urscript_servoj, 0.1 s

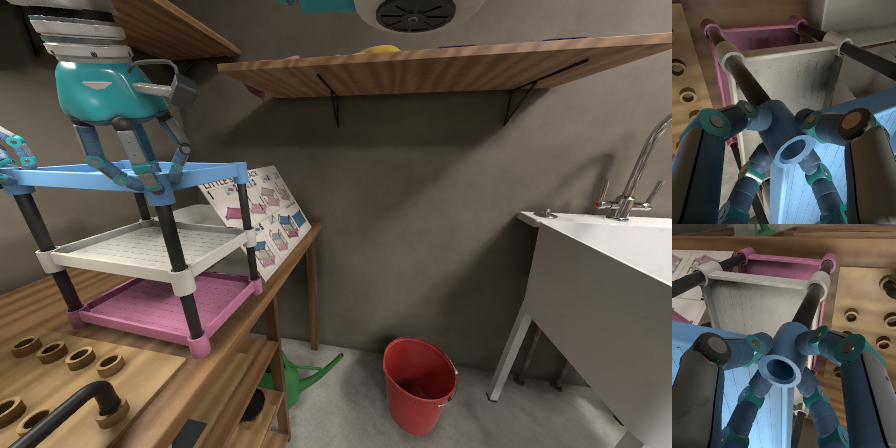R joints 101 5 -70 56 -105 91 148, 527 82 305, 32 -6 -95, -19 97 -13, 24, tips 0 -19 123, 20 0 123, 0 18 123, -18 0 123. L joints 87 44 -73 29 -64 76 12, 686 320 302, 28 -41 -87, 95 25 20, 24, tips 0 19 123, 21 0 123, 0 -18 123, -21 0 123. Torso joints 473. Base. Head -21 20. Camera 164 -34 348, 88 -34 -34, -36 -93 0
servoj([1.7614, 0.0847, -1.2193, 0.9705, -1.8297, 1.5906, 2.5770]) # right
rq_move(207) # right
set_thumb([0.000, -0.019, 0.123]) # right
set_index([0.020, 0.000, 0.123]) # right
set_middle([0.000, 0.018, 0.123]) # right
set_ring([-0.018, 0.000, 0.123]) # right
servoj([1.5121, 0.7642, -1.2678, 0.4996, -1.1203, 1.3185, 0.2032]) # left
rq_move(207) # left
set_thumb([0.000, 0.019, 0.123]) # left
set_index([0.021, 0.000, 0.123]) # left
set_middle([0.000, -0.018, 0.123]) # left
set_ring([-0.021, 0.000, 0.123]) # left
set_torso([0.473])
set_base([0.000, 0.000, 0.0000])
set_head([-0.3667, 0.3428])

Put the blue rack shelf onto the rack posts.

servoj([1.7425, 0.0874, -1.2308, 0.9897, -1.8415, 1.5770, 2.5896]) # right
rq_move(237) # right
set_thumb([0.000, -0.007, 0.117]) # right
set_index([0.005, -0.004, 0.116]) # right
set_middle([0.000, 0.002, 0.115]) # right
set_ring([0.000, -0.004, 0.114]) # right
servoj([1.4926, 0.7686, -1.2646, 0.5174, -1.1189, 1.2974, 0.2055]) # left
rq_move(236) # left
set_thumb([0.000, 0.007, 0.117]) # left
set_index([0.004, 0.004, 0.115]) # left
set_middle([0.000, -0.005, 0.117]) # left
set_ring([-0.002, 0.004, 0.113]) # left
set_head([-0.3650, 0.3431])
